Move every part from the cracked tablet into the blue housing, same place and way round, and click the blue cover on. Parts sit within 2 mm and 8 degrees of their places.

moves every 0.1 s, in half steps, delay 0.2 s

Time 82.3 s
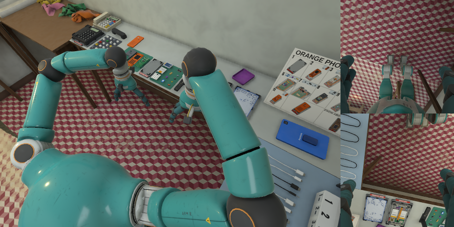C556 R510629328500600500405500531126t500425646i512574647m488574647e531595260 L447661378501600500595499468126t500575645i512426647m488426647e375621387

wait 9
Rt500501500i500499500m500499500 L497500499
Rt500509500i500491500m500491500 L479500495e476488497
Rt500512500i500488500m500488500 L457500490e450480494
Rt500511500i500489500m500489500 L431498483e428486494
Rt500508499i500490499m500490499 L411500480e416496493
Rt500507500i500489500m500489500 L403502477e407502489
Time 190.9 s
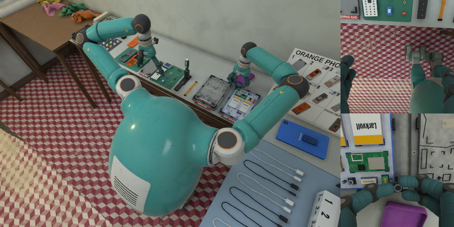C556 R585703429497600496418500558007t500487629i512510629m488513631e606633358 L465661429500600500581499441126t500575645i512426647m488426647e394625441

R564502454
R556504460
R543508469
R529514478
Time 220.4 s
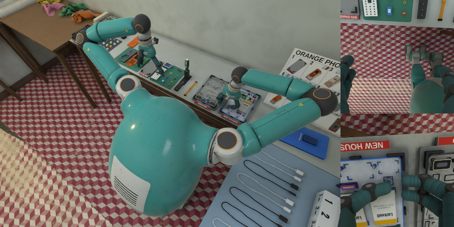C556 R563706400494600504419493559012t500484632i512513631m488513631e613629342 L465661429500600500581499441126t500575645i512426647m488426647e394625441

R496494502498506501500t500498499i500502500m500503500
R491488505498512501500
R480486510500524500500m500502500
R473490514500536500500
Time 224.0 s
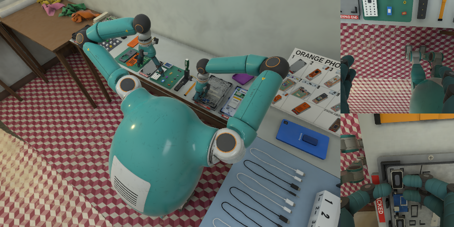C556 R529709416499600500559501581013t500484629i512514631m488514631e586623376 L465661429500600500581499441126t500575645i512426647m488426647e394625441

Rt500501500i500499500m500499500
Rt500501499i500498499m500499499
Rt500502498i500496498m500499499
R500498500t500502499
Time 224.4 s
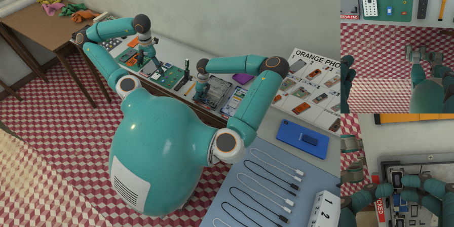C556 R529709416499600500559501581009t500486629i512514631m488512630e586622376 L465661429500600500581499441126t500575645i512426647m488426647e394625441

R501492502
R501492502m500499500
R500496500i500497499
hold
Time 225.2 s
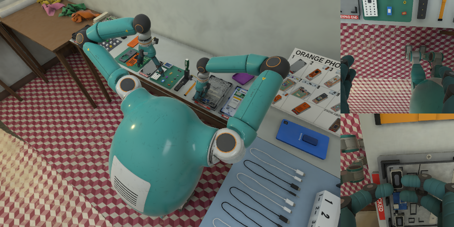C556 R529707416499600500559501581009t500486629i512513631m488510629e586622375 L465661429500600500581499441126t500575645i512426647m488426647e394625441

R527482482
R543486469
R556492460500502500500e544488450
R566498453e549490442
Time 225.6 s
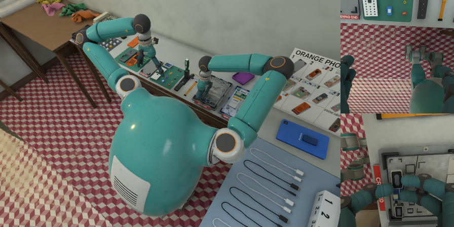C556 R533703414499600500559501581009t500486629i512513631m488510629e591620370 L465661429500600500581499441126t500575645i512426647m488426647e394625441

R569498449e550492434
R569500449
R568500452499502498500
R564504454
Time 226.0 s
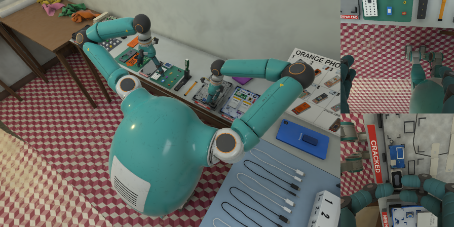C556 R547703403499600500559500581009t500486629i512513631m488510629e602618355 L465661429500600500581499441126t500575645i512426647m488426647e394625441

R557506458
R545510468
R532514479
R516516487497500499500
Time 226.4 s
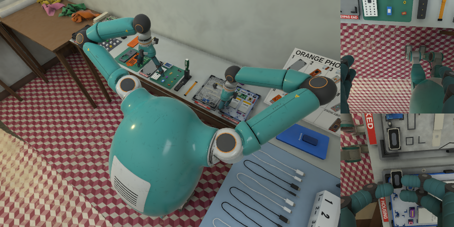C556 R561703394500600500560500580009t500486629i512513631m488510629e610620342 L465661429501600500581499441126t500575645i512426647m488426647e394625441

R504512495
hold
R499502503
hold
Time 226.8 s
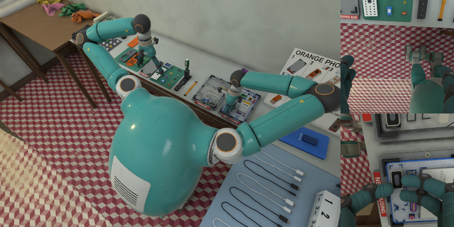C556 R564706391500600499560501580009t500486629i512513631m488510629e611621341 L465661429500600500581499441126t500575645i512426647m488426647e394625441

hold
R497504499501500502500
R497510499
R499510498
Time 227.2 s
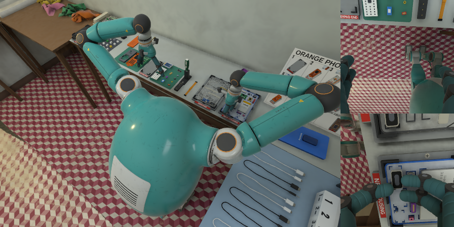C556 R563707392500600500560501580009t500486629i512513631m488510629e611622341 L465661429500600500581499441126t500575645i512426647m488426647e394625441

R500510500
hold
hold
hold
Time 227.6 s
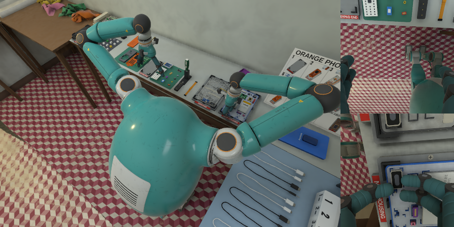C556 R563709391499600500560501580009t500486629i512513631m488510629e611623341 L465661429500600500581499441126t500575645i512426647m488426647e394625441

Rt500501499i500498499
R499500498t500500499i500499500
Rt500498500i500502500m500502500
Rm500503500
Ri500502500
hold
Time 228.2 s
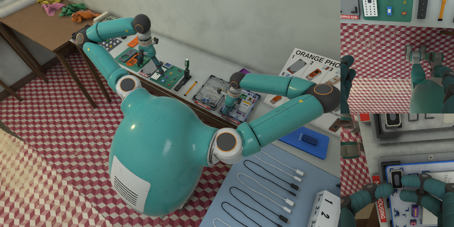C556 R563709391499600500560501580010t500485629i512514631m488511629e611623341 L465661429500600500581499441126t500575645i512426647m488426647e394625441

Rt500499500
Ri500501500
hold
R498496501i500502500
R498490501
R500486500i500500501m500501500e497488495
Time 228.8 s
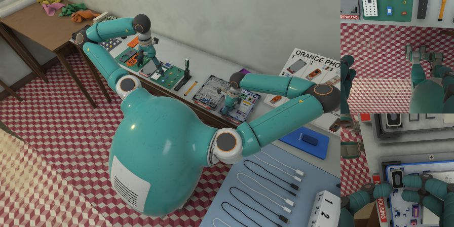C556 R563708391499600500560501580014t500484629i512516631m488513629e611622341 L465661429500600500581499441126t500575645i512426647m488426647e394625441

R502490499i500499500m500501501e497488495
R500496500
Rm500501501
R500500500
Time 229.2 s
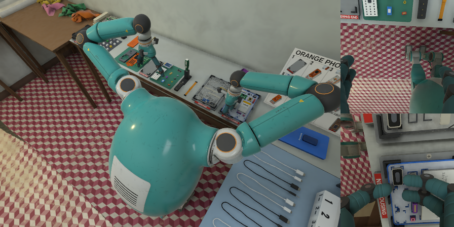C556 R563706391499600500560501580014t500484629i512516631m488514630e611621341 L465661429500600500581499441126t500575645i512426647m488426647e394625441

hold
R496496502t500497500i500503500m500504500
R490490507499500498500
R478486518498500496500
R464486530495500494500
R448490540493498490500
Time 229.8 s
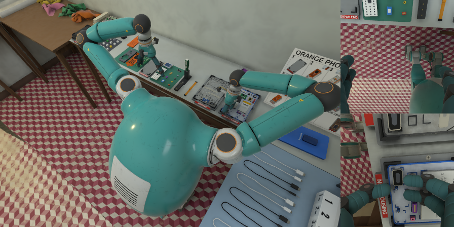C556 R561705392500600499560500580019t500481629i512518631m488517630e609619344 L465661428500600500581499441126t500575645i512426647m488426647e394625441

R439496547492498488500
R435500549493498486500e428490593
R440504546494498488500e425494583
R450508539495500489500
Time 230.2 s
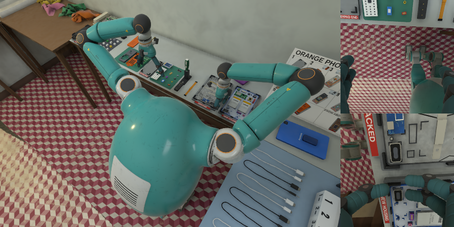C556 R550703401508600494559501581021t500481629i512518631m488518630e596617363 L465661429500600500581500441126t500575645i512426647m488426647e394625441

R463512528495500494500
R476512519498498496500
R488512511499498498500
R496508505
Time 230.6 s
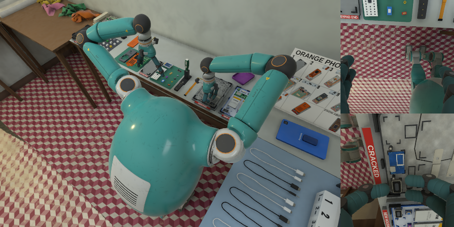C556 R540705409515598489559500581021t500481629i512518631m488518630e586619374 L465661429500600500581500441126t500575645i512426647m488426647e394625441

hold
R500500500
hold
hold
R500506500
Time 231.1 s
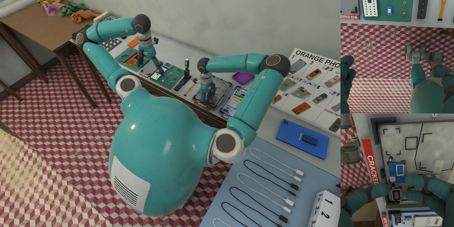C556 R539706410515598489558500581021t500481629i512518631m488518630e585619375 L465661429500600500581499441126t500575645i512426647m488426647e394625441

R500510500500502500500
R500512500
R498510501
R500506500
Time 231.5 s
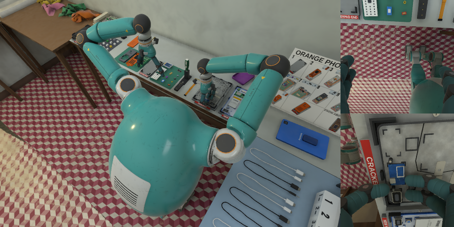C556 R539708410515598489559500581021t500481629i512518631m488518630e585620375 L465661429500600500581499441126t500575645i512426647m488426647e394625441

R500502500
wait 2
Rt500505500i500495500m500495500
hold
Rt500501500i500499500m500499500
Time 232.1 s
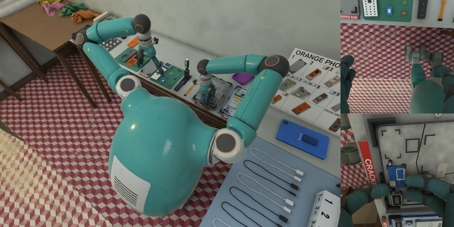C556 R539709410515598489559500581020t500481629i512518631m488518630e585621376 L465661429500600500581499441126t500575645i512426647m488426647e394625441

Rt500501499i500499498m500500499
R500498500t500502498i500498498
R501492502t500503499m500499499
R501490502
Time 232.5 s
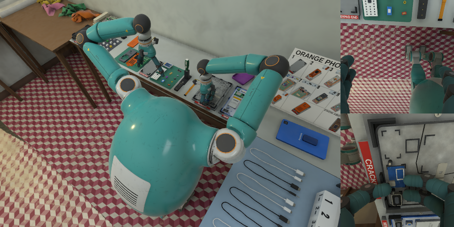C556 R539709410515598489559500581016t500483629i512517630m488515630e585621376 L465661429500600500581499441126t500575645i512426647m488426647e394625441

hold
Ri500497499
hold
hold
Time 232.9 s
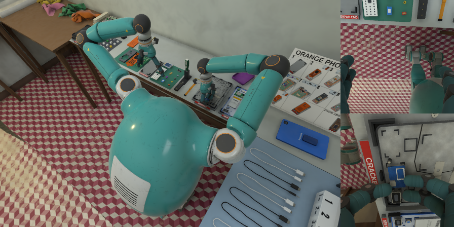C556 R539707410515598489559500581015t500484629i512517631m488515629e585620375 L465661429500600500581499441126t500575645i512426647m488426647e394625441

R500492500
R504486498
R513482491
R526480480
R542484468e534482460
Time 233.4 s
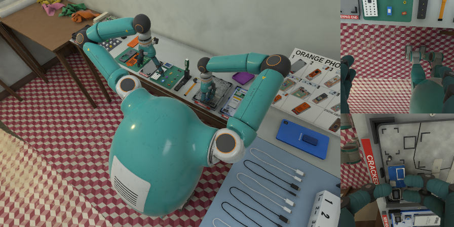C556 R540705409515598489559500581015t500484629i512517631m488515629e586619374 L465661429500600500581499441126t500575645i512426647m488426647e394625441

R555492458500502500500e543486451
R564498454e548492444
R565500451e550496439
R567500450499502498500e548498435
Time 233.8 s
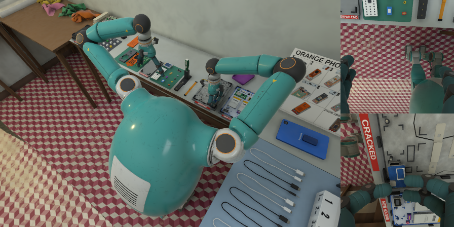C556 R552703401515598489560500580015t500484629i512517631m488514629e595616363 L465661429501600500581499441126t500575645i512426647m488426647e394625441

R567500450e546500432
R564502454498502501500e540504433
R557504458498502501500
R544508467499502498500
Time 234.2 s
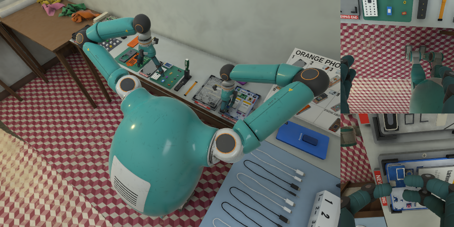C556 R566703390515598489560500580015t500484629i512517631m488514629e605616348 L465661429500600500581499441126t500575645i512426647m488426647e394625441

R531512477
R517514489
R505512497
R500506500
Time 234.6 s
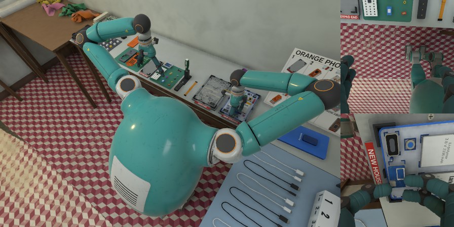C556 R573705385515598489561500579015t500484629i512517631m488514629e610618340 L465661429500600500581499441126t500575645i512426647m488426647e394625441

hold
hold
R500504500501500502500
R500510500
R500512500
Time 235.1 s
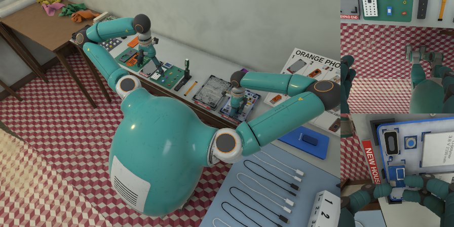C556 R573706385515598489561500579015t500484629i512517631m488514629e610619341 L465661429500600500581499441126t500575645i512426647m488426647e394625441

R500510500
R500506500
hold
hold
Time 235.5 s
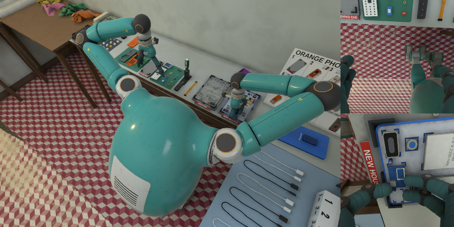C556 R573708385515598489561500579015t500484629i512517631m488514629e610620341 L465661429500600500581499441126t500575645i512426647m488426647e394625441

Ri500498500
Rt500501500i500499500
Rt500499500i500501500m500501500
Rt500498500i500502500m500502500
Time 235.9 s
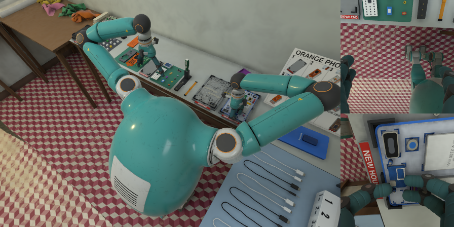C556 R573708385515598489561500579015t500484629i512517631m488514629e610620341 L465661429500600500581499441126t500575645i512426647m488426647e394625441

hold
Rt500498500i500501500m500502500
Rt500498500i500499500m500502501
R500496500
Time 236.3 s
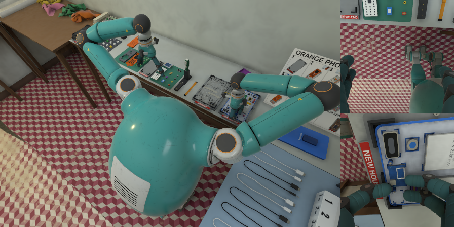C556 R573708385515598489561500579018t500482629i512519631m488516630e610620341 L465661429500600500581499441126t500575645i512426647m488426647e394625441

R500492500
R500488500
R500486500
R500490500
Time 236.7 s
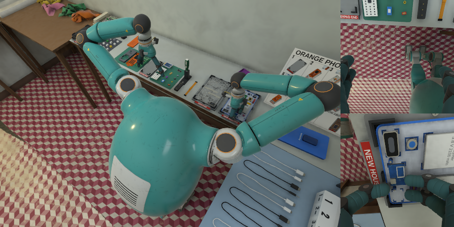C556 R573707385515598489561500579020t500481629i512518631m488518630e610619341 L465661429500600500581499441126t500575645i512426647m488426647e394625441

hold
hold
R492494506501500502500t500501500
R480490514502500504500t500505498i500496498m500497499
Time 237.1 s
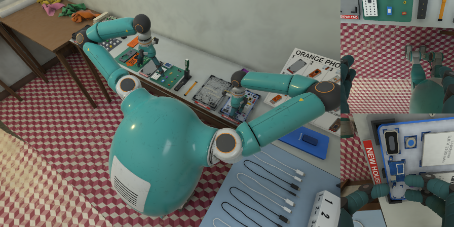C556 R573706385515598489561500579020t500481629i512518631m488518630e610618340 L465661429500600500581499441126t500575645i512426647m488426647e394625441

R462490526505500504500t500502500i500498499m500498500e485488528
R447492538506498508500t500506497i500495497m500495498e478490540
R431494549507496510500t500499501i500500501m500500501e472498555
R419498557508498512500t500504498i500496499m500496499e467504564
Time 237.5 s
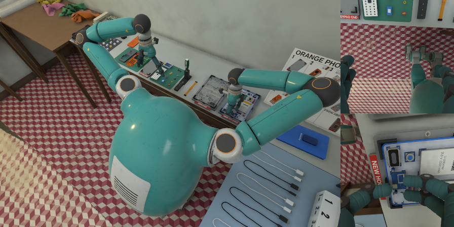C556 R565703390511599492561500580014t500484628i512515630m488515630e607617346 L465661429500600500581500441126t500575645i512426647m488426647e394625441

R419502557509498513500t500498502i500501502m500501501e466504560
R429506550508496512500i500501501
R447510536506498508500
R464512525505500506500
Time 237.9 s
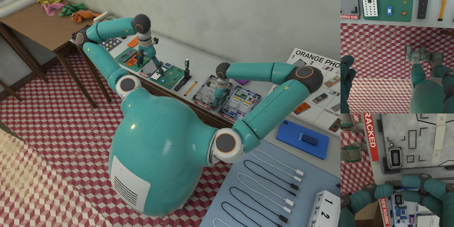C556 R548704402503600498559500581012t500485629i512514630m488514630e600618359 L465661429500600500581500441126t500575645i512426647m488426647e394625441

R482512514
R492510506
hold
R500502500
